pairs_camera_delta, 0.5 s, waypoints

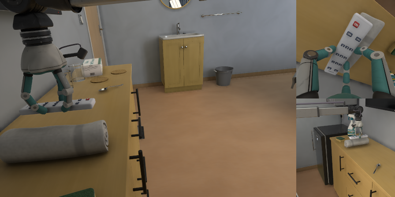R -231 16 486, 8 92 38, 4 38 -92, 50, tips 0 -36 147, 26 18 145, -25 18 146. Camera 297, -8 -92 -38

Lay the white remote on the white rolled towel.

position x=+1 y=+18 z=-43 rotation rx=+0.0 ry=-1.2 rz=-0.5 grip=-15 thumb thumb_x=+0 thumb_y=+13 thumb_z=-3 index index_x=-8 index_y=-8 index_z=-4 middle middle_x=+9 middle_y=-9 middle_z=-4
